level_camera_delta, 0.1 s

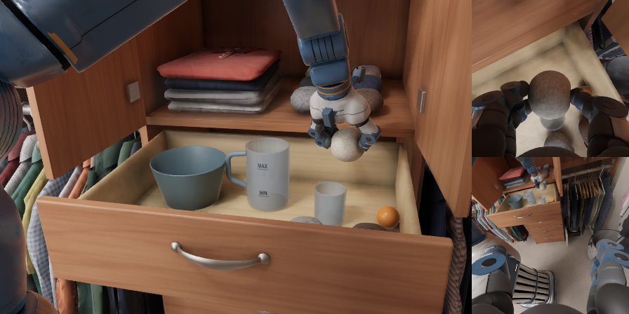R 111 111 12, 13 48 87, 93 25 -28, 115, tips 0 -72 116, 15 70 117, -15 70 117. L 197 300 795, 29 89 35, 77 0 -64, 49, tips 0 36 116, 15 -36 117, -15 -36 117. Camera 457, -2 38 92, 100 4 0

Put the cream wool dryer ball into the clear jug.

R500500500 L478459503498495501498t500499500i500501500m500502500
